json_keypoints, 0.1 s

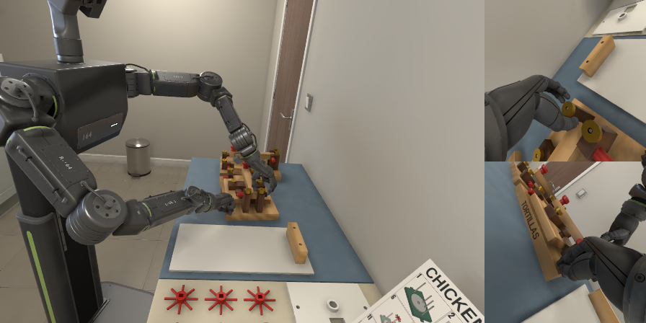R 502 129 896, 41 30 -86, 36 82 45, 0, tips 14 43 101, 22 49 107, 4 36 102, -8 36 47, -18 35 43. L 606 185 981, 1 0 -100, -100 0 -1, 37, tips 13 -15 104, 20 -64 106, 6 -64 105, -9 -34 56, -18 -33 50. Base. Camera 672 -680 1469, -16 90 -41, 97 21 10
{"right": {"points": [453.0, 93.1, 999.6, 498.3, 120.7, 891.4, 505.5, 137.0, 900.5], "thumb": [14.3, 43.3, 101.0], "index": [21.6, 49.1, 107.3], "middle": [4.3, 35.5, 102.2], "ring": [-8.3, 35.8, 47.3], "little": [-18.0, 34.8, 43.0]}, "left": {"points": [605.3, 185.1, 1101.2, 577.8, 185.0, 981.0, 634.3, 185.2, 981.3], "thumb": [12.9, -14.9, 104.3], "index": [19.9, -63.9, 105.7], "middle": [5.8, -64.1, 105.4], "ring": [-8.6, -33.9, 55.6], "little": [-17.7, -32.9, 49.9]}, "base": [0.0, 0.0, 0.000]}

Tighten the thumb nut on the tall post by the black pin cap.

{"right": {"points": [456.4, 94.9, 985.2, 501.3, 119.0, 876.1, 508.7, 135.6, 884.6], "thumb": [14.3, 50.2, 98.0], "index": [17.6, 33.3, 101.8], "middle": [4.3, 34.0, 101.2], "ring": [-8.8, 35.4, 48.5], "little": [-17.6, 34.4, 44.4]}, "left": {"points": [607.7, 186.1, 1099.6, 581.2, 185.9, 979.5, 635.4, 186.1, 979.7], "thumb": [12.9, -17.0, 104.3], "index": [19.9, -60.8, 105.7], "middle": [5.8, -61.6, 105.4], "ring": [-8.6, -33.9, 55.9], "little": [-17.4, -32.9, 50.1]}, "base": [0.0, 0.1, 0.000]}
